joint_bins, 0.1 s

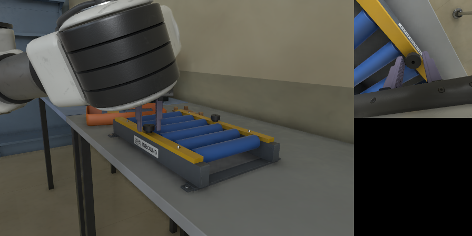R joints 66 98 -72 135 108 -98 -4, 563 10 875, 0 -1 -100, -97 26 0, 34. Torso joints 503. Base. Camera 342 -560 1043, 45 86 -24, 89 -46 2

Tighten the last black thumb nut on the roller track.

128 130 129 128 129 129 86 78 127 128 128 128
